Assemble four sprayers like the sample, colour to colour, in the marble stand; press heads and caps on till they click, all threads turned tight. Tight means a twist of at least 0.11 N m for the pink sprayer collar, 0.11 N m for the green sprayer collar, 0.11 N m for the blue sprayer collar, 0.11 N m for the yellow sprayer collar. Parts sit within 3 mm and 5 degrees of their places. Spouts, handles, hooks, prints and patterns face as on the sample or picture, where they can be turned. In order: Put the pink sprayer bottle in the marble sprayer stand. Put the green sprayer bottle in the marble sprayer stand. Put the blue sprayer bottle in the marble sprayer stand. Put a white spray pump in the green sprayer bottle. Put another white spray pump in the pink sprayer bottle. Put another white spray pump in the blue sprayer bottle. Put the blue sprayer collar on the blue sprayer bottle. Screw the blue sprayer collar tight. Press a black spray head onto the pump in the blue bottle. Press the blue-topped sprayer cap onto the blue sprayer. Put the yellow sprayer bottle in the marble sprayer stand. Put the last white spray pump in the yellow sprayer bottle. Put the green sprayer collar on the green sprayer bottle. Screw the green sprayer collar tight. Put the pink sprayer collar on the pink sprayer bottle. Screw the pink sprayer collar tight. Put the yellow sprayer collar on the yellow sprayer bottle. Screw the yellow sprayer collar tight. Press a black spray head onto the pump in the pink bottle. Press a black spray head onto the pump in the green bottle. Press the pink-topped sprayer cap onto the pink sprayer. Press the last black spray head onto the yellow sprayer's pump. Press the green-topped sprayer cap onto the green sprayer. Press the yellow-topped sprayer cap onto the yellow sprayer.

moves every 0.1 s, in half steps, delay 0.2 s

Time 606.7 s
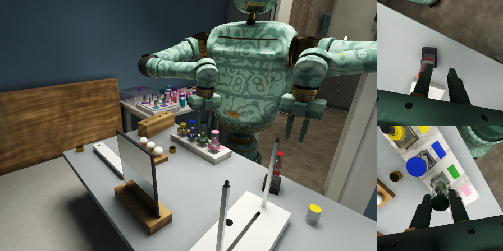C523 R516589452500600500594500534030e457538494 L581576403500600500581500442028e653512406

hold
hold
R500504500
R500506500
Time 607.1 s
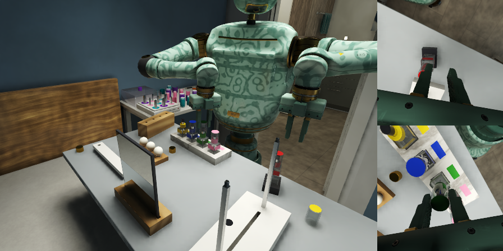C523 R516589452500600499594500534030e457539494 L581576403500600500581500442028e653512406

R500504502
R500504502
hold
hold
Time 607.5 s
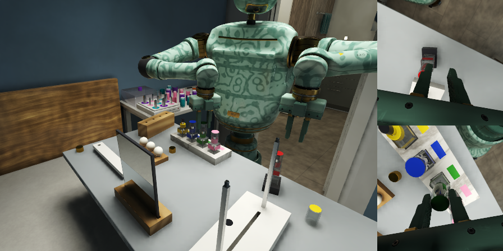C523 R516590452500600499594500534030e457540495 L581576403500600500581500442028e653512406

hold
R500508500
R500516500
R500516502
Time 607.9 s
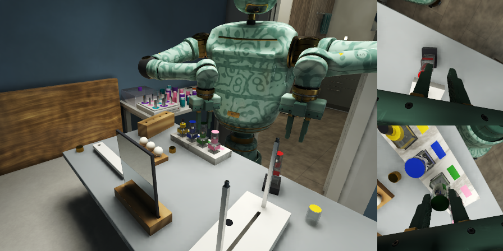C523 R516590452500600499594500534030e457540495 L581576403500600500581500442028e653512406

R500510502
R500508500
R500508500
R500512502
